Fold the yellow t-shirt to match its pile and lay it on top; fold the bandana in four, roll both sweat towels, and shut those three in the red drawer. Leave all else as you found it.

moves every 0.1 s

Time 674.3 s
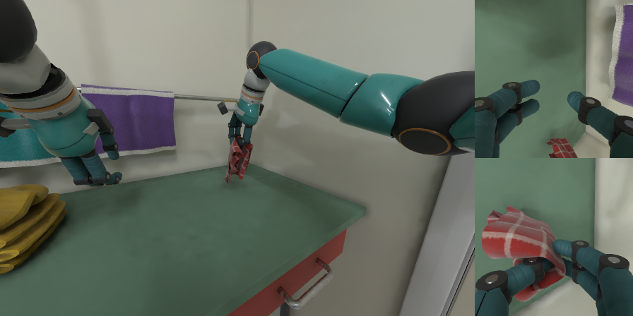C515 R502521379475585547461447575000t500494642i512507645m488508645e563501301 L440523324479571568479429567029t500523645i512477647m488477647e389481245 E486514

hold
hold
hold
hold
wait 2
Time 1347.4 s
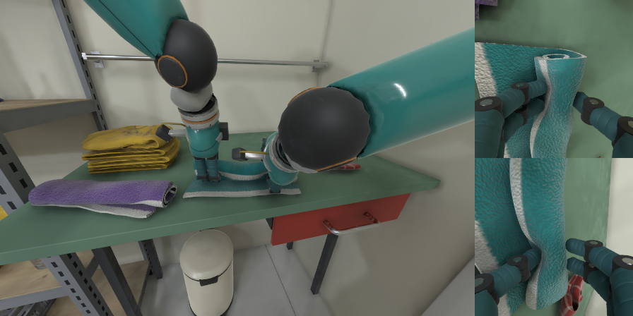C525 R521545336500558581500419558026t500477645i512520646m488520646e590482285 L486544335499585552500448585026t500526645i512485647m488483647e440441283 E500524

R500501501498500500500 L500501501516500499500
R500501500498500500500 L500502501516500499500
R500501500498500500500 L501501501515500500500
R500501500498500500500 L500501501514499500500
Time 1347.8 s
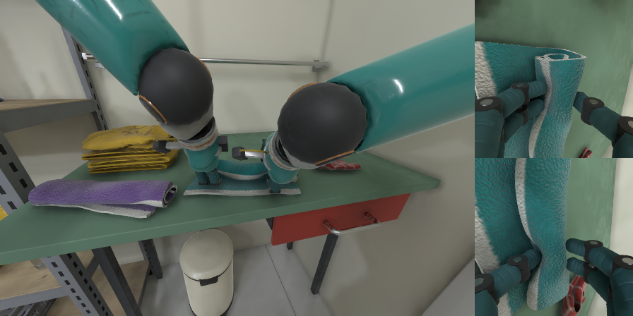C525 R521545336500561580500420561026t500477645i512520646m488520646e590482285 L486545336500571570500430571025t500526645i512485647m488483647e440445284 E500524

R501501500 L500501501513499499500
R500501500499500500500 L500501500511500499500
R500501500 L501500500507500500500
hold
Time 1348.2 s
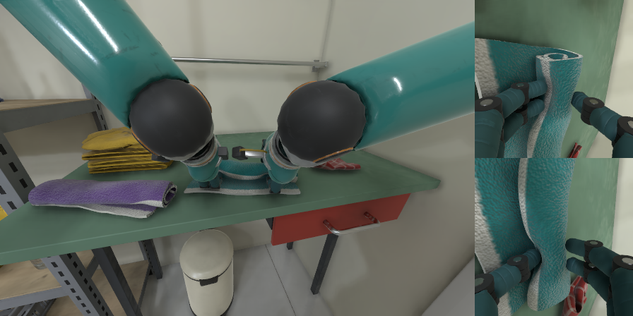C525 R521546336500561579500421561026t500477645i512520646m488520646e590481285 L486545336500561579500421561025t500526645i512485647m488483647e441450286 E500524

hold
hold
R501499497486500500500i500501500e501485501 L499501497486500501500
R501499493473500500500t500498500i500503500m500503500 L498500494473501501500t500501500i500496500m500497500
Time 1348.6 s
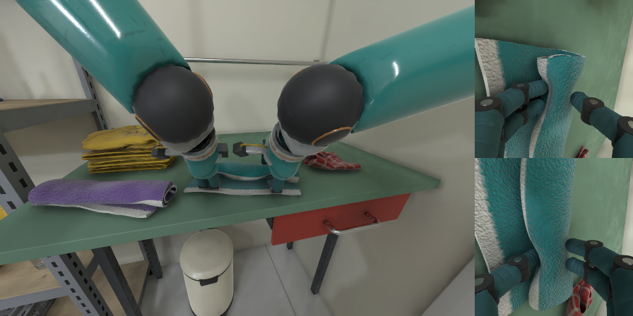C525 R522545335500572570500430572026t500477645i512521646m488520646e591479285 L486545335499572570500430572025t500526645i512485647m488483647e440448285 E500524

R500498493470500500500t500494500i500507500m500507500 L500496495471501500500t500503500i500490500m500492500e492476492
R500503493471500500500t500492500i500508500m500509500 L501500496472500500500t500504500i500486500m500488500e487496498
R500502495472500500500i500507500 L501499499473500500500t500504500e482512503
R499500497472500500500 L499499499472500501500t500502500e484523505
